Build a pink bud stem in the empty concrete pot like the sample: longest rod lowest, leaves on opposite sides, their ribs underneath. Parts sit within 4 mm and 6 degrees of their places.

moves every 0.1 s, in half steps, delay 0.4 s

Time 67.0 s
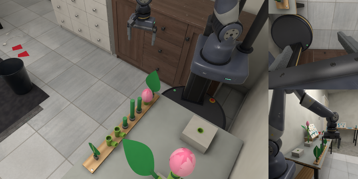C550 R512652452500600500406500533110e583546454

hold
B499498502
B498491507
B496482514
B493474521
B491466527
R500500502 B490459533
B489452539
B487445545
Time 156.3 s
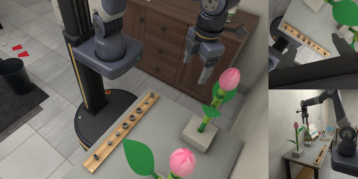C550 R555613351499600500530501405085e502545416

hold
R498498502
hold
R500498502
R509502505502500498500
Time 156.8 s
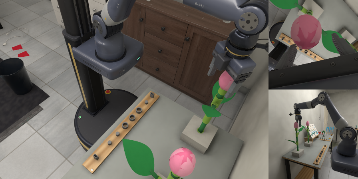C550 R569617349499600500530500405085e511551411

R517506508504500498500
R521508509504500498500
R524508511504500498500
R524508511503498496500
R521508509
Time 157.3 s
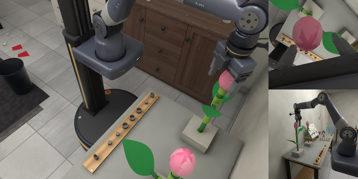C550 R570617350500600501530501405085e512552410

R511504507502500498500
hold
hold
R498498500500500500460
R498498500500500500460
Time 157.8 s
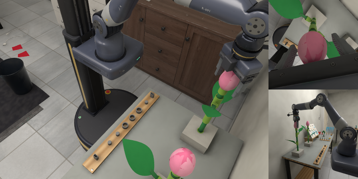C550 R577620353503600504531503405085e515554409

R498498500500500500460
R496498501500500500460
R496498501500500500460
R498498500500500500490
R501498504498500500490
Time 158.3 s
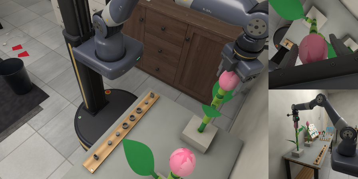C550 R577620353503600504530503405061e515554409

R506498511489500507490
R511498521480500515500
R515498524478500517500
R513498523482500514500
R506502513489500507500
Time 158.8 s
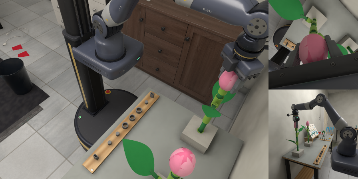C550 R577620353500600501530501405054e515554411

R499504504
R491504495506500497500
R488502487509500493500
R488502485511500491500
R488502487513500490500
